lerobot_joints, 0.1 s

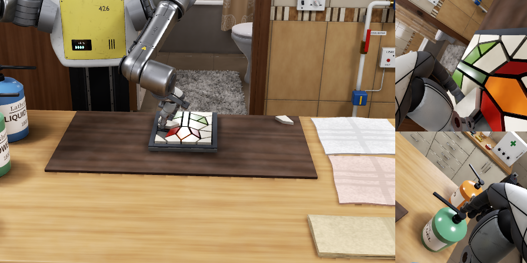R joints 90 70 -45 94 -100 96 -137, 614 -240 321, 0 0 -100, 100 0 0, 104, tips 9 -10 133, 25 112 135, 7 113 135, -11 113 131. L joints 109 32 -128 66 153 -105 173, 609 211 48, -27 -21 -94, 84 -54 -12, 16, tips 15 -28 134, 16 -72 135, 7 -49 68, -11 -46 61. Torso joints 616. Base. Camera 2103 88 733, -89 13 -43, 13 99 1
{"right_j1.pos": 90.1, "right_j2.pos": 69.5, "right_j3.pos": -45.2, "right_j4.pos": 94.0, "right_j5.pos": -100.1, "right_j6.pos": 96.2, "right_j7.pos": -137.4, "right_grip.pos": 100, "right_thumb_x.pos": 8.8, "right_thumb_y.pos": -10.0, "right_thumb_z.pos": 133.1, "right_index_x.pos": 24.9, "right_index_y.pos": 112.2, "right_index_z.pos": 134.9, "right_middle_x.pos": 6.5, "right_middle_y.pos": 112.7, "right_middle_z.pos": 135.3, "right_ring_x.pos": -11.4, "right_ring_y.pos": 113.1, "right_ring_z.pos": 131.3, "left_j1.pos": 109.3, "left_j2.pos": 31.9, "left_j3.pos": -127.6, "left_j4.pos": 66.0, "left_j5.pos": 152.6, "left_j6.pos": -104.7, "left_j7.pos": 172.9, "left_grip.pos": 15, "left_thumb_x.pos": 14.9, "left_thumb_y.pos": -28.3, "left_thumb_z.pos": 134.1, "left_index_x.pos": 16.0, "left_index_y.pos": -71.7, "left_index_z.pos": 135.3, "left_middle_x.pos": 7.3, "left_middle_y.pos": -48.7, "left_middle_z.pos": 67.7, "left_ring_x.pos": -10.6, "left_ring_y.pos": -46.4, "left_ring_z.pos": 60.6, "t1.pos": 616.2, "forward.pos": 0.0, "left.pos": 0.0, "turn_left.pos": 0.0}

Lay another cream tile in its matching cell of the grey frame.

{"right_j1.pos": 90.0, "right_j2.pos": 69.5, "right_j3.pos": -45.2, "right_j4.pos": 93.9, "right_j5.pos": -100.2, "right_j6.pos": 96.2, "right_j7.pos": -137.4, "right_grip.pos": 100, "right_thumb_x.pos": 8.8, "right_thumb_y.pos": -9.9, "right_thumb_z.pos": 133.1, "right_index_x.pos": 24.9, "right_index_y.pos": 112.2, "right_index_z.pos": 134.9, "right_middle_x.pos": 6.5, "right_middle_y.pos": 112.7, "right_middle_z.pos": 135.4, "right_ring_x.pos": -11.4, "right_ring_y.pos": 113.0, "right_ring_z.pos": 131.4, "left_j1.pos": 109.3, "left_j2.pos": 31.9, "left_j3.pos": -127.6, "left_j4.pos": 66.1, "left_j5.pos": 152.5, "left_j6.pos": -104.6, "left_j7.pos": 172.9, "left_grip.pos": 16, "left_thumb_x.pos": 15.0, "left_thumb_y.pos": -28.0, "left_thumb_z.pos": 134.1, "left_index_x.pos": 16.3, "left_index_y.pos": -72.1, "left_index_z.pos": 135.4, "left_middle_x.pos": 7.3, "left_middle_y.pos": -48.7, "left_middle_z.pos": 67.6, "left_ring_x.pos": -10.6, "left_ring_y.pos": -45.2, "left_ring_z.pos": 60.6, "t1.pos": 616.2, "forward.pos": 0.0, "left.pos": 0.1, "turn_left.pos": 0.0}
